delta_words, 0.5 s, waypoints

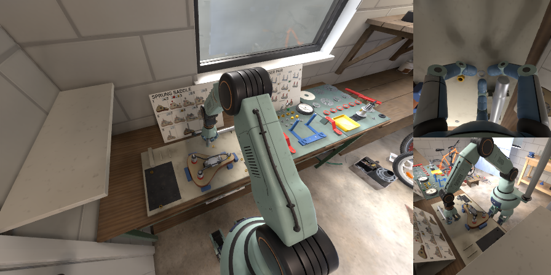R 14 694 529, 1 100 0, 15 0 99, 22, tips 0 -19 132, 17 9 133, -16 10 132. Base. Head -22 51. Camera 709, 0 77 63, 100 0 0

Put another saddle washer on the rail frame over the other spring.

R left 1 down 4i501500500m500500500 E500500
